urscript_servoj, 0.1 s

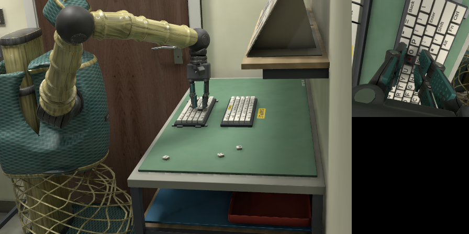R joints 152 37 38 113 -55 -80 143, 635 -242 59, -1 -17 -99, -100 9 0, 25. Torso joints 359. Base. Camera 804 -1936 600, -14 93 -33, 99 13 -7
servoj([2.6485, 0.6524, 0.6718, 1.9644, -0.9539, -1.3967, 2.4919])
rq_move(197)
set_torso([0.359])
set_base([0.000, 0.000, 0.0000])

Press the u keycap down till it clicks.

servoj([2.6444, 0.7098, 0.6831, 1.9693, -0.9333, -1.3584, 2.4729])
rq_move(195)
set_base([0.000, 0.000, -0.0003])
